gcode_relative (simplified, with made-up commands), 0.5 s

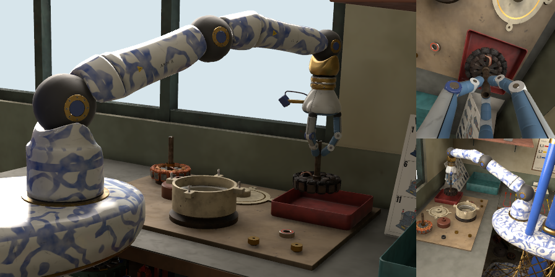R 700 -39 174, -1 0 -100, 98 18 -1, 8, tips 0 -12 146, 11 6 146, -10 6 146. Base. Camera -406 -1039 473, 60 78 -19, 80 -60 3

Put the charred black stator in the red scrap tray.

G91 G1 X1.7 Y-1.2 Z-3.9 A0.0 B0.0 C0.0 S24.2
